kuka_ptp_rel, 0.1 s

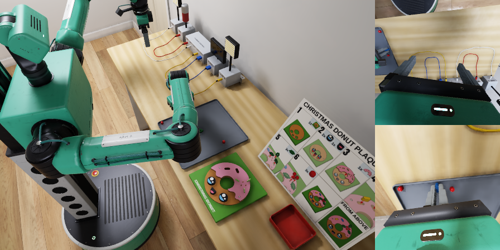R joints 94 12 -101 98 -88 79 -22, 515 51 26, -1 0 -100, 95 31 -1, 8. L joints 147 69 -123 122 116 -98 49, 421 354 260, 0 0 -100, 0 100 0, 110. Torso joints 564. Base. Camera 425 -756 925, 9 63 -77, 98 -20 -6

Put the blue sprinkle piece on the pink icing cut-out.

R: PTP_REL {A1 0.44, A2 0.38, A3 0.39, A4 0.23, A5 0.45, A6 0.43, A7 -0.20}
R: GRIP(0.3)
